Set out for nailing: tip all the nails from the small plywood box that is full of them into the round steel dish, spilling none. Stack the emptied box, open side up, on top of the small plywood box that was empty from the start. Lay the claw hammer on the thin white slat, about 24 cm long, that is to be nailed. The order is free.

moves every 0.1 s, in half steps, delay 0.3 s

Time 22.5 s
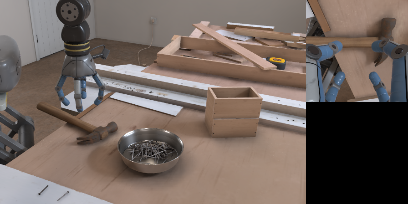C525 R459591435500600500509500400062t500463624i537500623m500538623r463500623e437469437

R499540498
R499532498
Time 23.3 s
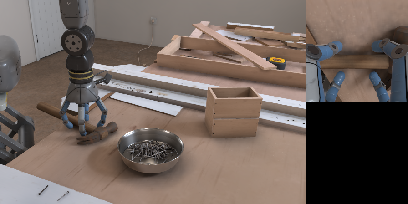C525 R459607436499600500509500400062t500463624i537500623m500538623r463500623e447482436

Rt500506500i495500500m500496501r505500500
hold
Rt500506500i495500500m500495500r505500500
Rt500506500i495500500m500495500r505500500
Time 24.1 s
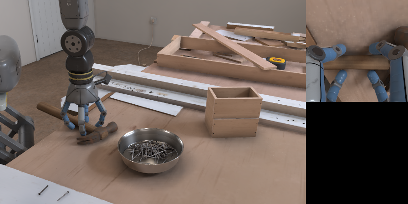C525 R459607436499600500509500400050t500470624i532500623m500533623r468500623e448482436

R499498498t500500499i495500500m500495500r505500500
Ri494500500m500494500r505500500
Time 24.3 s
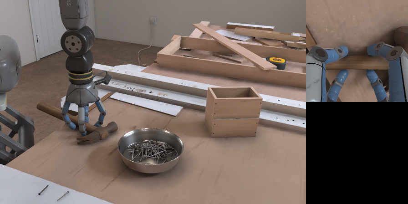C525 R459607436499600500509500400041t500474624i528500623m500529623r472500623e448482436

Ri499500500m500494500r500500499
Rt500501500i498500499m500499499r501500499
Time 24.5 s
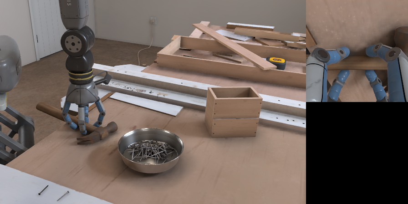C525 R459607436499600500509500400036t500476624i526500623m500526623r474500623e448482436

Rt500513495i481500491m500483491r518500492
Rt500524488i466500479m500468479r533500481
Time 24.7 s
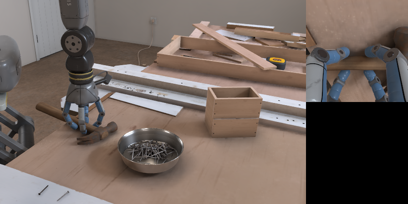C525 R459607436499600500509500400035t500475623i525500624m500523624r475500623e448482436

Rt500530481i458500467m500460468r541500470
Rt500528482i459500469m500461470
Ri460500469r538500472
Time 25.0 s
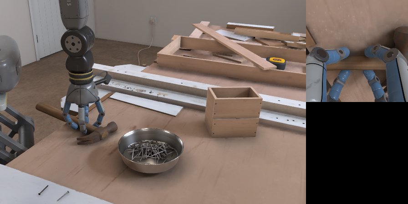C525 R459607436499600500509500400030t500478622i523500623m500521622r478500622e448482436

hold
Rr537500472
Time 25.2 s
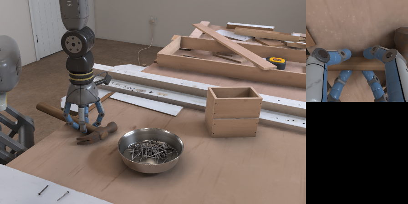C525 R459607436499600500509501400028t500479622i522500623m500520622r479500621e448483436

hold
hold
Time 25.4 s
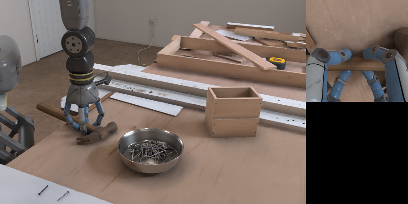C525 R459607436499600501509501400027t500479622i521500622m500520622r479500621e448483436

hold
hold
R499494498
hold
R497494499
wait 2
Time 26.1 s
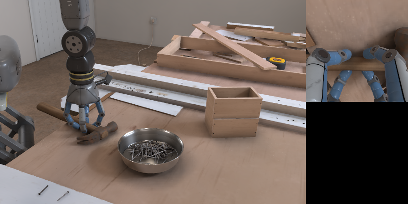C525 R459607436499600501509501400027t500479622i521500622m500520622r479500621e448482436

R497472499
R501446502
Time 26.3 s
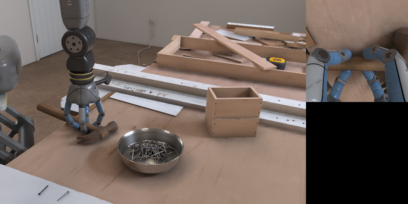C525 R459607436499600501509501400027t500479622i521500622m500520622r479500621e448482436

R515426511499498498500
R532420526499496498500
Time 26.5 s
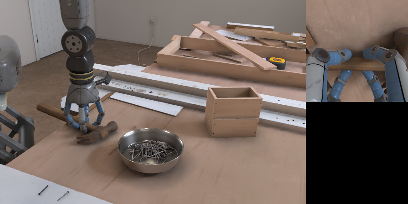C525 R459605436499600501509501400027t500479622i521500622m500520622r479500621e447481436

R559442545500494500500
R583472561500494500500
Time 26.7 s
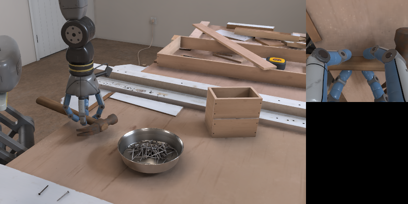C525 R461597437499600501510501400027t500479622i521500622m500520622r479500621e442475437

R595490569500492500500
R596494571499492498500
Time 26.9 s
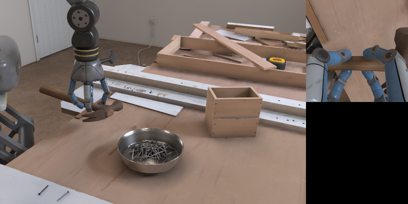C525 R467591441499600500512500401027t500479622i521500622m500520622r479500621e439471441

R591494569499492498500
R587496566501494497500
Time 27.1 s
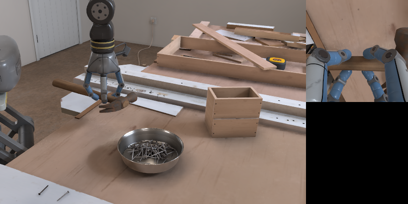C525 R477590449499600500515500401027t500479622i521500622m500520622r479500621e442475445

R578500559501494497500
R565506549501494497500i461501469m501462471r537501472
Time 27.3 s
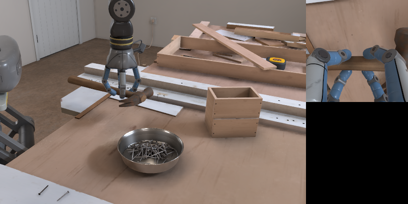C525 R487590457498600499518500402027t500479622i521500622m500520622r479500621e445480449

R548522534501496497500
R532536521501498497500
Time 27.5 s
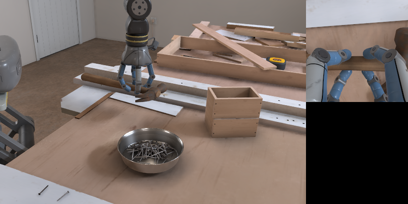C525 R496590463498600499520500402027t500479622i521500622m500520622r479500621e448486453

R517540510
R506534504
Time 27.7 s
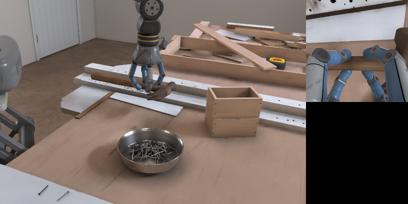C525 R502593468498600500521500402027t500479622i521500622m500520622r479500621e451492455

R503518501
Ri461501469m501462471r537501472
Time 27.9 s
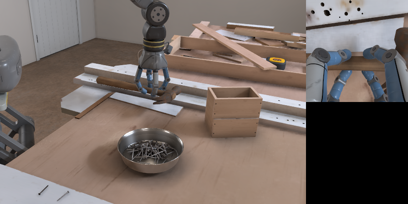C525 R504598469499600500522500402027t500479622i521500622m500520622r479500621e453498456

Ri461501468m501462471r537501472
Ri461501468m501463471r537501472
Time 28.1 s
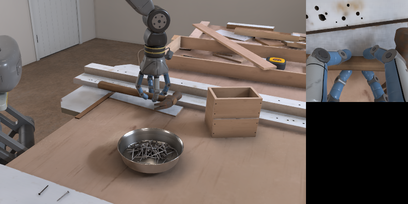C525 R505601470499600500522500402027t500479622i521500622m500520622r479500621e454500456

Ri461501468m501463471r537501472
Ri461501468m501463471r537501472
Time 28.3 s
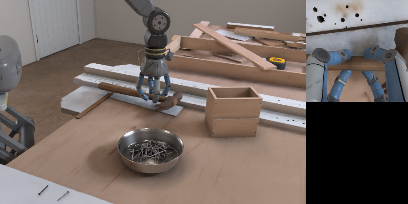C525 R505601470499600500522500402027t500479622i521500622m500520622r479500621e454500456

R499496498i461501468m501463471r537501472
Ri461501468m501463471r537502472
Ri461502468m501463471r537502472
Ri461502468m501463471r537502472
Ri461502468m501463471r537502472
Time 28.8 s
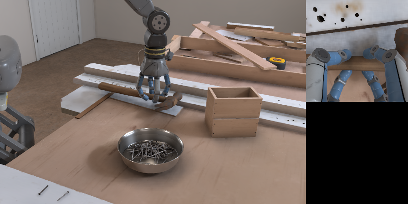C525 R505601470499600500522500402027t500479622i521500622m500520622r479500621e454500456

Ri461502468m501463471r537502472
R499498498i461502468m501463471r537502472
R499502498i461502468m502463471r537502472
R498506496i461502468m502463471r537502472
R499506498i460502468m502463471r537502472
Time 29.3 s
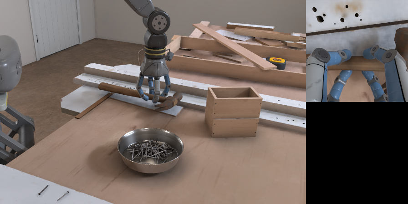C525 R505601470499600500522500402027t500479622i521500622m500520622r479500621e454500456

R497506499i460502468m502463471r537502472
R497506499i460502468m502463471r537502472
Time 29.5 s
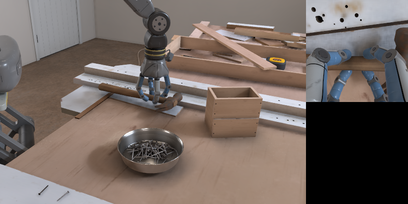C525 R505602470499600500522500402027t500479622i521500622m500520622r479500621e454501456

R499506498i460502468m502463471r537502472
R499506498i460502468m502463472r537502472
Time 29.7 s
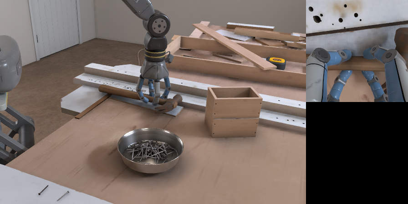C525 R505603469499600500522500402027t500479622i521500622m500520622r479500621e454502456

R499506498i461502468m502463472r537502472
Ri460502469m502463472r537502473
